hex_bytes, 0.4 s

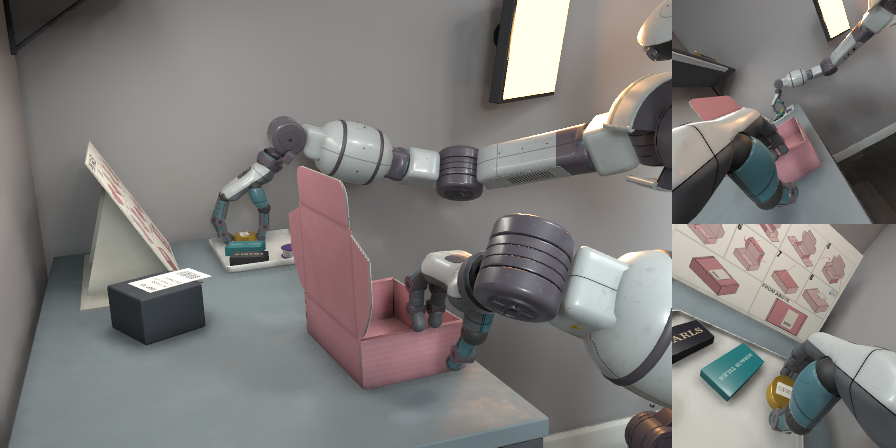R -237 399 1682, 0 100 1, -99 0 -10, 55, tips 21 20 153, 30 97 155, 6 94 155. L 116 354 878, -17 89 42, 32 45 -83, 50, tips 22 -23 153, 30 -94 155, 6 -93 154. Base. Camera 1283, -1 22 97, 100 5 0

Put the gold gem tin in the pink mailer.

800800800800800800B268017FB8017FF7D48018007F38018008008008008008009CC800800800800800800800800800800800800
